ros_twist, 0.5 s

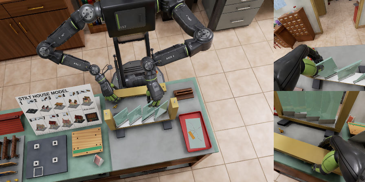R 352 -155 802, 5 51 -86, 100 -1 5, 51, tips 15 13 124, 21 80 125, 4 80 126, -13 78 122, -28 79 109. L 544 23 1019, 17 -26 -95, -89 -46 -3, 0, tips 15 -40 124, 24 -55 125, 6 -55 125, -10 -43 56, -22 -41 51. Base. Camera 982 -51 2107, -43 1 -90, 16 99 -6

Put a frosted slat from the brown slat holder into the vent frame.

right_twist: {linear: {x: 0.000, y: 0.000, z: 0.000}, angular: {x: 0.00, y: 0.00, z: 0.00}}
right_gripper: {position: 0.037}
right_thumb: {thumb_x: 0.000, thumb_y: 0.000, thumb_z: 0.000}
right_index: {index_x: 0.000, index_y: 0.000, index_z: 0.000}
right_middle: {middle_x: 0.000, middle_y: 0.000, middle_z: 0.000}
right_ring: {ring_x: 0.000, ring_y: 0.000, ring_z: 0.000}
right_little: {little_x: 0.000, little_y: 0.000, little_z: 0.000}
left_twist: {linear: {x: 0.000, y: 0.003, z: -0.015}, angular: {x: 0.02, y: 0.02, z: 0.00}}
left_gripper: {position: 0.000}
left_thumb: {thumb_x: 0.000, thumb_y: 0.000, thumb_z: 0.000}
left_index: {index_x: 0.000, index_y: 0.000, index_z: 0.000}
left_middle: {middle_x: 0.000, middle_y: 0.000, middle_z: 0.000}
left_ring: {ring_x: 0.000, ring_y: 0.000, ring_z: 0.000}
left_little: {little_x: 0.000, little_y: 0.000, little_z: 0.000}
cmd_vel: {linear: {x: 0.000, y: 0.000}, angular: {z: 0.000}}
